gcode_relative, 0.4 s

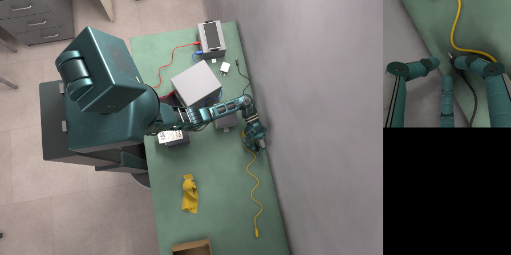R 538 -114 37, 18 -65 -74, -19 71 -67, 28, tips 0 -22 152, 19 11 152, -19 11 152. Base. Camera 196 -203 1253, 3 19 -98, 99 -17 0

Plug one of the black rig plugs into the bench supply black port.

G91 G1 X0.7 Y-2.0 Z-15.4 A0.0 B0.0 C0.0 S28.4
